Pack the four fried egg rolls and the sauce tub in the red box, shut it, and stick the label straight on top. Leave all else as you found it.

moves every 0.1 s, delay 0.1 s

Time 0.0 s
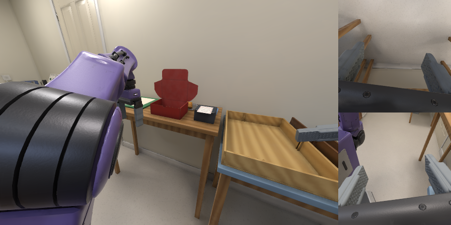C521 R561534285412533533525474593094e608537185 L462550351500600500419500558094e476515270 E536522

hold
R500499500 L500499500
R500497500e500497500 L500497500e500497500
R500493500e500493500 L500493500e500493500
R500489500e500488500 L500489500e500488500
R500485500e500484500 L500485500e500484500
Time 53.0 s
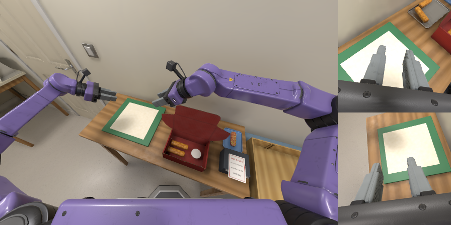C551 R489583339428564527535500594044e606555291 L429604361578557527533499406030e371575264 E500552

R543521542507498501503
R546531534507498501500
R547536527506499500500
R548540521505499500500
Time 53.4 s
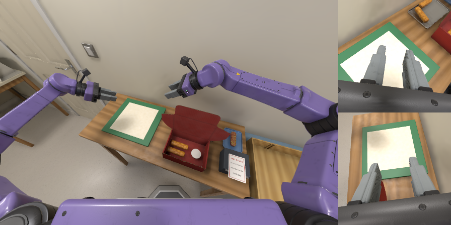C551 R504590353427561530532492594047e612564286 L429604361578557527533499406030e371575264 E500552

R548542516505500501500
R547544511504500501500
R547545507504501501500
R547546505503501500500
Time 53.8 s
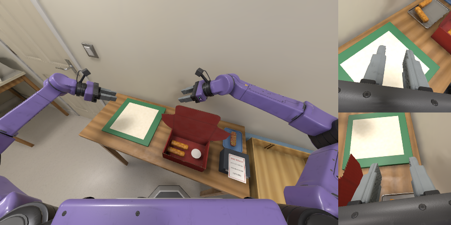C551 R518603358426559533532487594047e618570281 L429604361578557527533499406030e371575264 E500552

R546547503503501500500
R545548501502501500500
R545549500502501500500
R545549498502501500500
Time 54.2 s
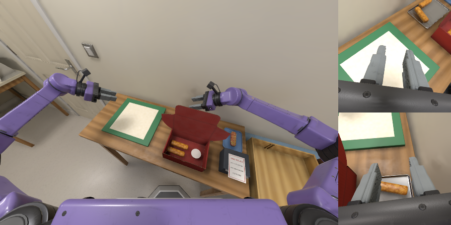C551 R534619360426557536533484593047e624577273 L429604361578557527533499406030e371575264 E500552

R543549498502501500500
R537546497502501500500
R529541497
R518528498
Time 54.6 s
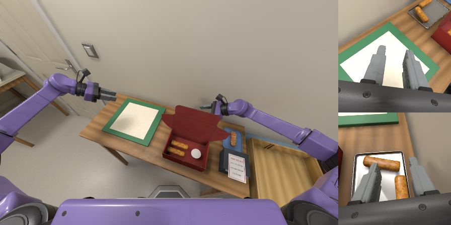C551 R549636359427556538534482592047e626582266 L429604361578557527533499406030e371575264 E500552

hold
hold
hold
hold
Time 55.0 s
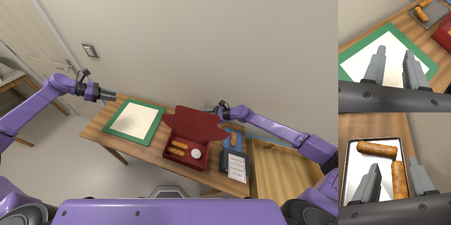C551 R554643358427556539534481592047e627584265 L429604361578557527533499406030e371575264 E500552

hold
R499514503500501500500
R498527505500502500497
R497536506
R498534507500501500497
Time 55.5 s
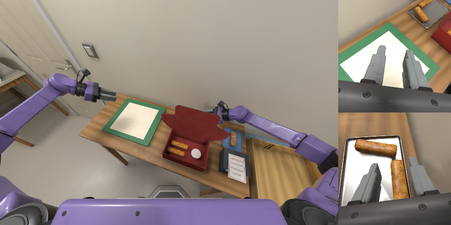C551 R553648359427556539535481592044e625587267 L429604361578557527533499406030e371575264 E500552

R499528506
R500523505501501499497
R500514502
R500507501
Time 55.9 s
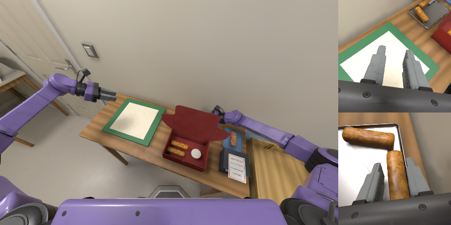C551 R553657361427556540536481592038e623591269 L429604361578557527533499406030e371575264 E500552

R500501500500500500500
R500500500500500500497
hold
R500500500500500500497
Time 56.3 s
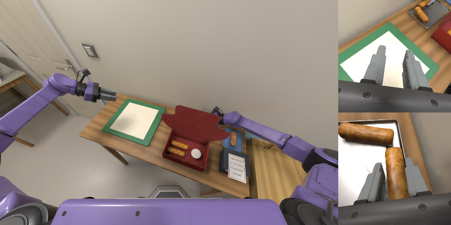C551 R553659362428556540536480591035e622592270 L429604361578557527533499406030e371575264 E500552

hold
hold
R500500500500500500497
hold
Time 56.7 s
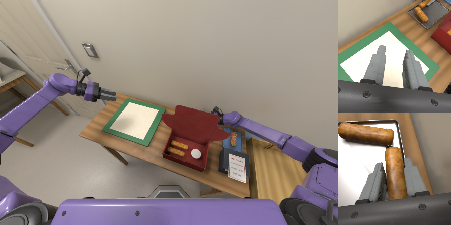C551 R553659362428556540536480591031e622592270 L429604361578557527533499406030e371575264 E500552

hold
R497486500499500500500
R493472500499499499497
R484455500498499498496
R476449499498498496500
